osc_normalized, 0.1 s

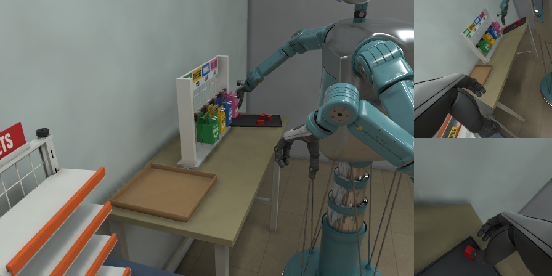R 444 -658 77, 24 9 -97, 35 -94 -1, 30, tips 15 24 124, 24 69 125, 6 69 125. L 273 411 273, 0 0 -100, -71 71 0, 70, tips 15 -4 125, 24 -89 126, 7 -90 126. Base. Camera 410 1203 703, 10 -91 -40, -99 -10 -4

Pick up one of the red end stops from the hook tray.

[0.002, 0.001, -0.003, 0.000, 0.000, 0.000, 0.37, 0.000, 0.000, 0.000, 0.000, 0.000, 0.000, 0.000, 0.000, 0.000, 0.000, 0.000, 0.000, 0.000, 0.000, 0.000, -0.46, 0.000, 0.000, 0.000, 0.000, 0.000, 0.000, 0.000, 0.000, 0.000, 0.000, 0.000, 0.000]
